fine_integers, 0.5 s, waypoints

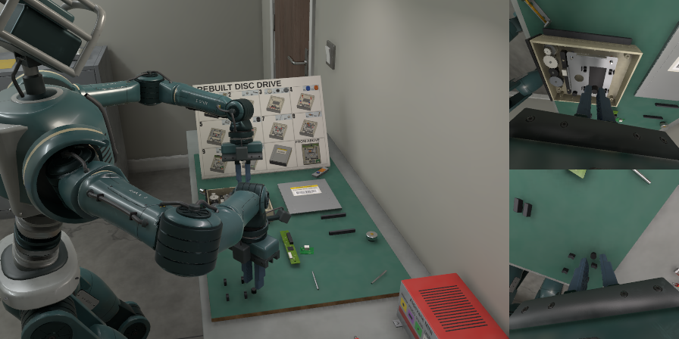R 345 -326 49, 0 0 -100, 34 -94 0, 22. L 492 -8 88, -13 -28 -95, 89 -46 1, 11. Base. Camera -37 -1064 762, 42 78 -47, 87 -49 -3
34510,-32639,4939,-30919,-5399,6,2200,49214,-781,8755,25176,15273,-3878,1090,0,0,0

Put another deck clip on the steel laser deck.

34511,-32637,4942,-30928,-5400,6,2200,46092,4242,7030,26933,12707,-4277,742,-1,4,1
